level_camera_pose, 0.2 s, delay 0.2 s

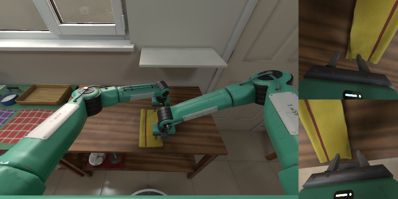R 72 625 315, 0 100 6, 100 0 2, 56. L 72 626 518, 0 99 10, -100 0 -1, 56. Base. Head 0 45. Camera 678, 0 71 70, 100 0 0
R518656329500600506600500502056 L518657380500599510400500499056 B500500500 E500500

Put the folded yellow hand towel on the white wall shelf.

R516656329 L516656380500600510400500499056
